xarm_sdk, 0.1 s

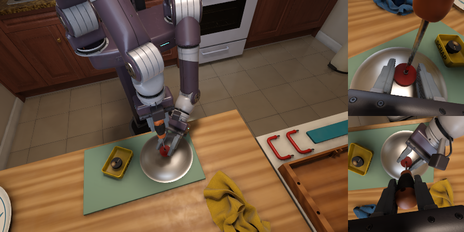R 463 -108 233, 1 1 -100, 14 99 1, 32. L 470 -108 69, 44 -74 -51, -86 -52 0, 40. Base. Camera 768 -190 693, -54 24 -81, 47 88 -5
right.set_servo_cartesian([463.2, -107.7, 232.6, 179.6, 0.4, 171.7])
right.set_gripper_position(292)
left.set_servo_cartesian([469.5, -107.6, 69.4, -179.6, -59.4, -59.3])
left.set_gripper_position(362)
base.move(0.0, 0.0, 0.0)

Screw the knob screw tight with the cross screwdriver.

right.set_servo_cartesian([464.2, -106.7, 231.7, 179.6, 0.1, 142.7])
right.set_gripper_position(0)
left.set_servo_cartesian([469.2, -107.5, 67.6, -179.4, -59.1, -59.5])
left.set_gripper_position(273)
base.move(0.0, -0.1, 0.0)
